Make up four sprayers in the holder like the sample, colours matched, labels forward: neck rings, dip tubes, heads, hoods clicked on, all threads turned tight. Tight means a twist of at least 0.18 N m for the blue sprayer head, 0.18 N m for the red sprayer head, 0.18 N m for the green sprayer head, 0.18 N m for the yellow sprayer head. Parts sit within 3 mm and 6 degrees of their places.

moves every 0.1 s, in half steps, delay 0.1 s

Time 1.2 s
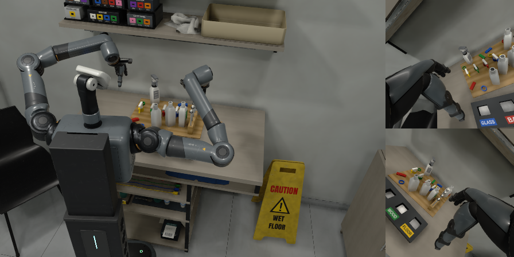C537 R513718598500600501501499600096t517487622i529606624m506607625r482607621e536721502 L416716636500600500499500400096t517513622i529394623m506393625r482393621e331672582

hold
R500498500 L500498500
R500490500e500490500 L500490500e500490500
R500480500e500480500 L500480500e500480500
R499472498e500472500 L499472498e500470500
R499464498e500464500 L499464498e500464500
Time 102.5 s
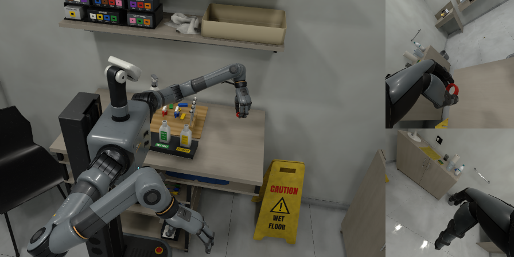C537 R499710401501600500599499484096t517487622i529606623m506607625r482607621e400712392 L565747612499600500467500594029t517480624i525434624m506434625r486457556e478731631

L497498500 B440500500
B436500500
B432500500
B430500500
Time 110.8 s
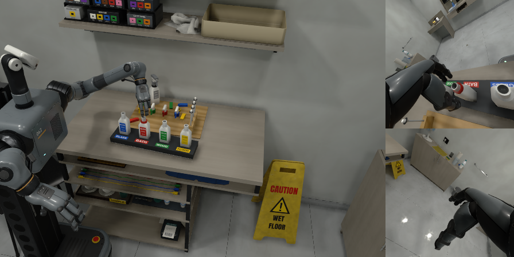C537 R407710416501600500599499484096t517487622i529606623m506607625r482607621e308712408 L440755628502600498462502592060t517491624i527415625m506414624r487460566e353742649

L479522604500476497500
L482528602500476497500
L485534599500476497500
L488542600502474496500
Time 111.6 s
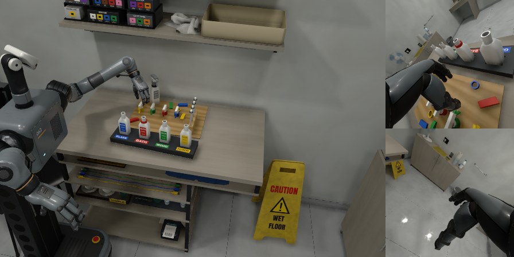C537 R407710416501600500599499484096t517487622i529606623m506607625r482607621e309712408 L433768671507600500431504573060t517491624i527415625m506414624r487460566e344745647

L489552591503476498500
L486552591505476497500
L485554592505478497500
L484554590503478498500
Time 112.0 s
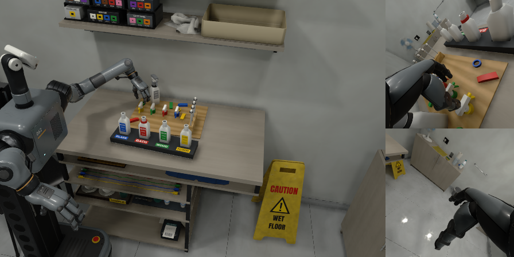C537 R407710416501600500599499484096t517487622i529606623m506607625r482607621e309712408 L431780691508600503420505559060t517491624i527415625m506414624r487460566e347745647

L484556588503478498500
L485554575503482498500
L490546551503488498500
L497532530504494499500
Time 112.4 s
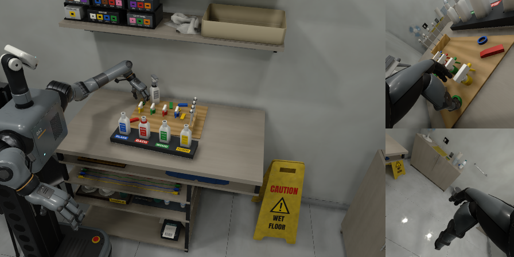C537 R407710417501600500599499484096t517487622i529606623m506607625r482607621e309712408 L426793711509599505411506546060t517491624i527415625m506414624r487460566e356742649

L498516511
L500502503
hold
hold
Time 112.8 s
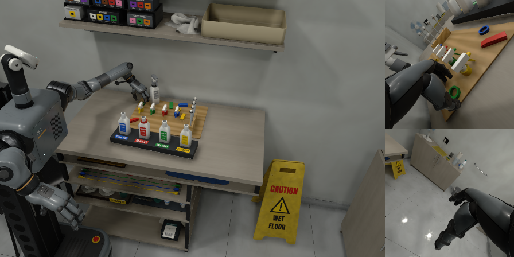C537 R407710416501600500599499484096t517487622i529606623m506607625r482607621e309712408 L426796714510599507411506544060t517491624i527415625m506414624r487460566e357742649

hold
L503500505499498498500
L506502508
L505504507
L503510505
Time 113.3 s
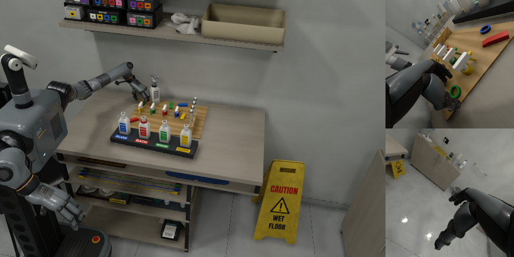C537 R407710416501600500599499484096t517487622i529606623m506607625r482607621e309712408 L427796715510599506410506544060t517491624i527415625m506414624r487460566e358741650

L501516502
L500520500
L500520500
L500514500
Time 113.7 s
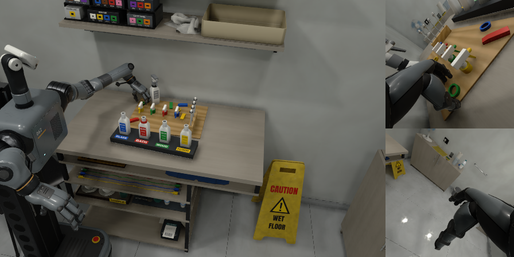C537 R407710416501600500599499484096t517487622i529606623m506607625r482607621e309712408 L427800715510599506410506544060t517491624i527415625m506414624r487460566e361741649

L500508500
hold
hold
hold
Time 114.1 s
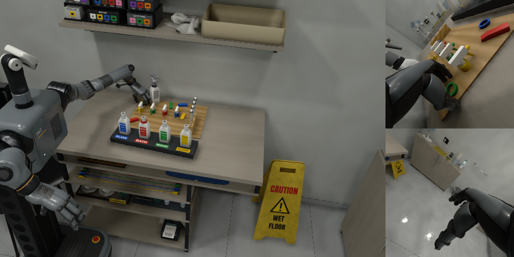C537 R407710416501600500599499484096t517487622i529606623m506607625r482607621e309712408 L427802715510599507410506544060t517491624i527415625m506414624r487460566e362741649

hold
hold
L498500501
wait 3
Lt500496500i500505500m500505500
L500502500
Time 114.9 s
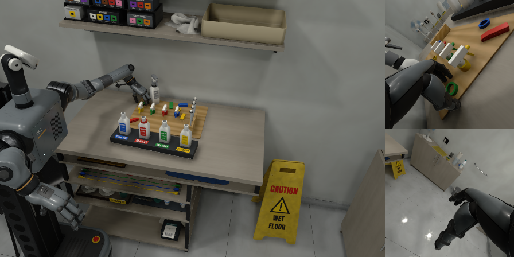C537 R407710416501600500599499484096t517487622i529606623m506607625r482607621e309712408 L427802715510599507410506544060t517491624i527415625m506414624r487460566e362741649

Lt500496500m500505500
Lt500496500i500505500m500505500
Lt500496500i500505500m500505500
Li500505500m500505500
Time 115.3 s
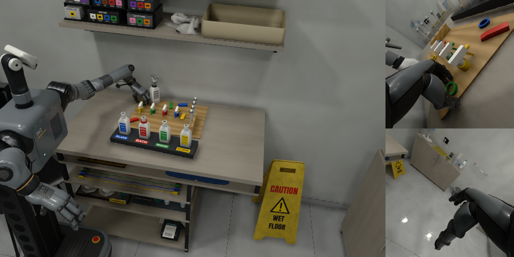C537 R407710416501600500599499484096t517487622i529606623m506607625r482607621e309712408 L427802715510599507410506544047t517486624i526422625m506422624r487460566e362741649

Lt500496500i500505500m500505500
Lt500496500i500505500m500505500
Lt500496500i499505500m500505500
Lt500495500i499505500m500505500
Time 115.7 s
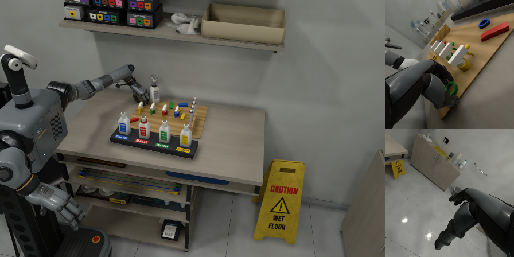C537 R407710416501600500599499484096t517487622i529606623m506607625r482607621e309712408 L427802715510599507410506544037t517482624i526428625m506428624r487460566e362741649

Lt500495500i499506500m500505500
Lt499500500i499506500m500505500
Li499506499m500505500
Li500501499m500505500
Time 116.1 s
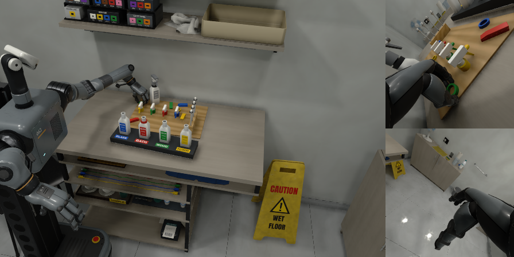C537 R407710416501600500599499484096t517487622i529606623m506607625r482607621e309712408 L427802715510599507410506544031t517482624i525435625m506434625r487460566e362741649

Lt500496500i500501500m500500499
Lt501489498i500502499m500500499r500500499
Lt501485497i500506499m500503498r500500497
Lt501487498m500504499
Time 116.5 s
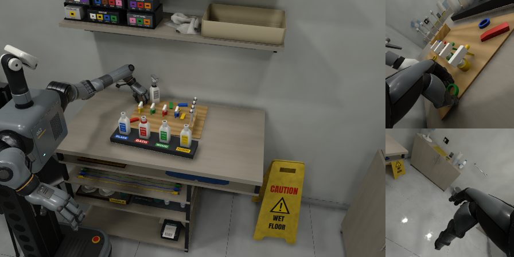C537 R407710416501600500599499484096t517487622i529606623m506607625r482607621e309712408 L427802715510599507410506544030t516481624i525435624m506434624r487460566e362741649

Lt501488498m500505499r500500497
Lt502487497i499507498m500506498r500500497
L502496499t502486497
L500474497r500500497
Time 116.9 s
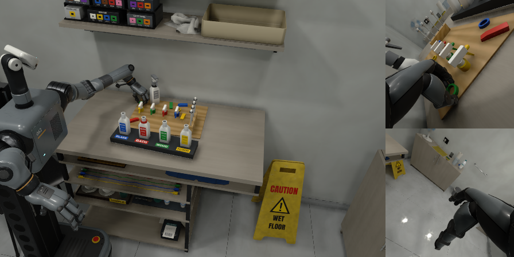C537 R407710416501600500599499484096t517487622i529606623m506607625r482607621e309712408 L427802715510599507410506544028t517480623i525435625m506434624r487460562e362741649

L500446493i499507498
L501422474498500501500r500499497e449500505
L503412453497502502500
L509418434495504503500
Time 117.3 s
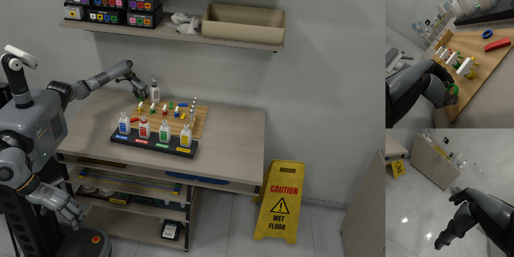C537 R407710417501600500599499484096t517487622i529606623m506607625r482607621e309712408 L427789711509599506410506544028t517479623i525435625m506434624r487459559e355741650

L517430421493506505500t501486498r500499498
L525442411493506507500
L531450409495504506500
L537458407493504505500
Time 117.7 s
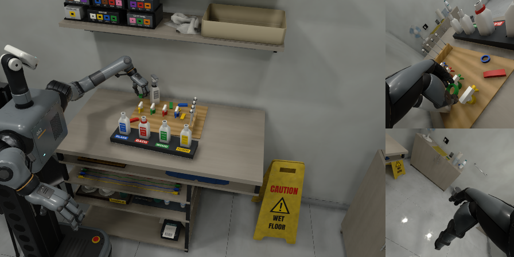C537 R407710416501600500599499484096t517487622i529606623m506607625r482607621e309712408 L432773692505600502412503547028t517479624i525435625m506434624r487458556e345744648

L544462407493504505500
L550466408493504505500
L554468410493504505500
L556472410493504505500
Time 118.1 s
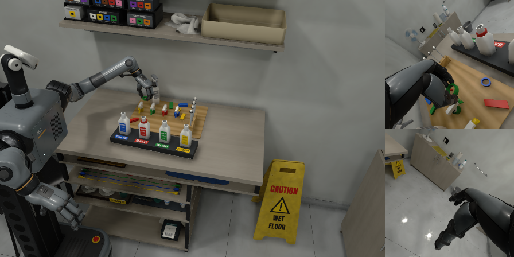C537 R407710416501600500599499484096t517487622i529606623m506607625r482607621e309712408 L442766672501600498413502549028t517479624i525435625m506434624r487458556e348745648

L559474411495504503500
L559476411495504503500
L558478409496504505500
L558480409496504505500e546484506
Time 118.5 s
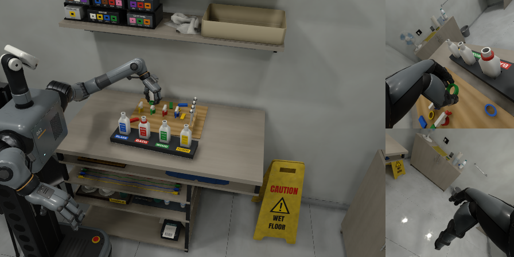C537 R407710416501600500599499484096t517487622i529606623m506607625r482607621e309712408 L454761652497600496414500552028t517479624i525435625m506434624r487458556e356743649

L555484409495506503500
L553486406493506505500
L550488405493506505500
L547490405495506506500
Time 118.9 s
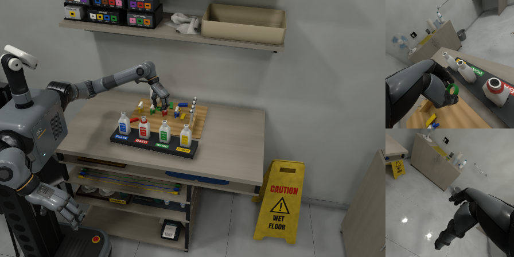C537 R407710416501600500599499484096t517487622i529606623m506607625r482607621e309712408 L464758634493599493416498555028t517479624i525435625m506434624r487458556e365741649

L544494407496506505500
L533500422495504503500
L520502446497504502500
L509502471
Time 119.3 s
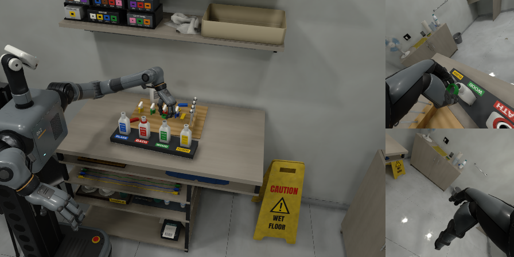C537 R407710416501600500599499484096t517487622i529606623m506607625r482607621e308712408 L473757615488599490419496558028t517479624i525435625m506434624r487458556e377739646

hold
L500500500497500500500
hold
hold
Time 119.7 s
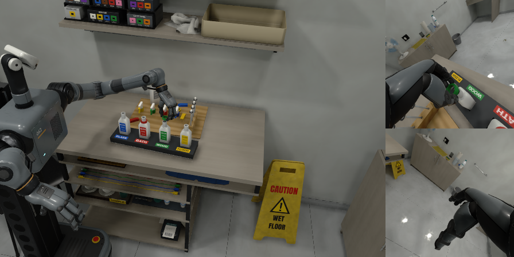C537 R407710416501600500599499484096t517487622i529606623m506607625r482607621e308712408 L473758614488599489419497559028t517479624i525435625m506434624r487458556e378739646

hold
L499504498
L499510498502500499500
L498512497
L498510497
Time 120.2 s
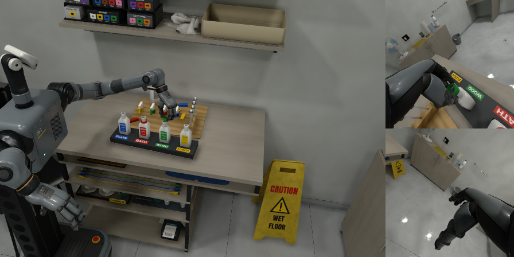C537 R407710416501600500599499484096t517487622i529606623m506607625r482607621e309712408 L473759614489599490419497559028t517479624i525435625m506434624r487458556e377740646

L495508496
L494506495
L492502496502498499500
L492502496505498494500
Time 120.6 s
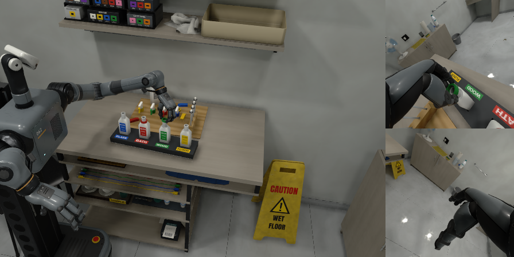C537 R407710416501600500599499484096t517487622i529606623m506607625r482607621e309712408 L472760613489599490419497559028t517479624i525435625m506434624r487458556e376741646

L491504494510500486500
L494508495513500481500
L495508496515500480500
L496510498515500480500
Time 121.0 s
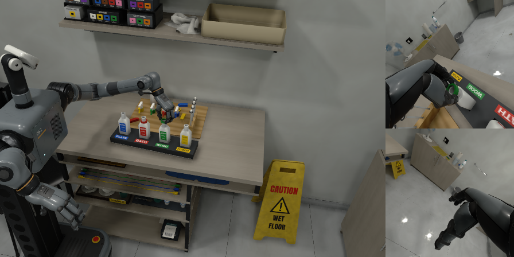C537 R407710416501600500599499484096t517487622i529606623m506607625r482607621e309712408 L471762612500600498419501558028t517479624i525435625m506434624r487458556e370743647

L498510497512502482500
L499510498507502490500
L501510502
L501510502
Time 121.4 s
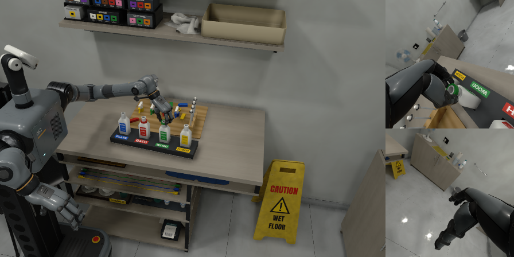C537 R407710416501600500599499484096t517487622i529606623m506607625r482607621e309712408 L471763612510599505419505559028t517479624i525435625m506434624r487458556e366745647

L500510500
L500510500
L500510500
L500510500
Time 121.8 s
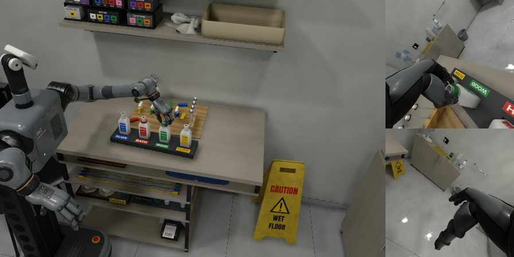C537 R407710416501600500599499484096t517487622i529606623m506607625r482607621e309712408 L471766612510599505419505559028t517479624i525435625m506434624r487458556e366745646

L500510500
L500510500
L500510500t500486497i499508497r500499500
hold
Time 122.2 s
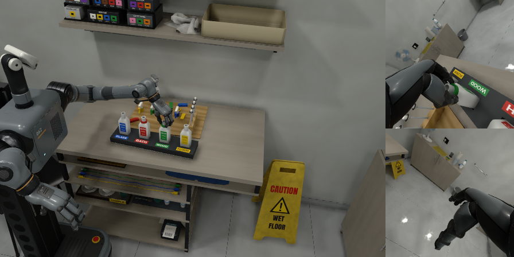C537 R407710416501600500599499484096t517487622i529606623m506607625r482607621e309712408 L471768612510599505419505559028t517479624i525435625m506434624r487458556e366746646

hold
hold
Lt501490498i500506499m500504499
Lt501496500i500502500m500501500
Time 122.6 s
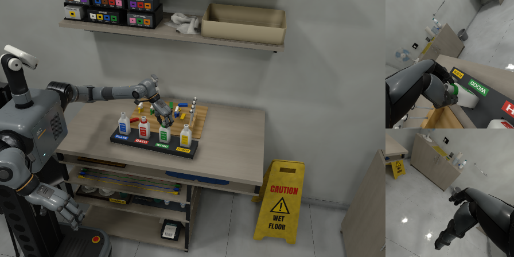C537 R407710416501600500599499484096t517487622i529606623m506607625r482607621e308712408 L471768612510599505419505559029t516480624i525435624m506434624r486457556e365746646

Lt500501500i500499500m500499500
L500504500t500501500i500499500m500499500
Lt500502500i500498500m500498500
Lt500502500i500498500m500498500
Lt500505500i501492500m500492500r500501502
Lt501509500i501486500m500487500r500501505
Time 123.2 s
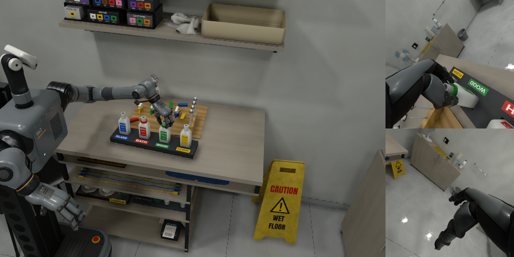C537 R407710416501600500599499484096t517487622i529606623m506607625r482607621e308712408 L471769612510599505419505559034t516483624i525433624m506432624r486457556e365746646

Lt501510500i502484500m500485500r500501505
Lt501506500r500501505
Lr500501505
Li500498500m500498500r500501504
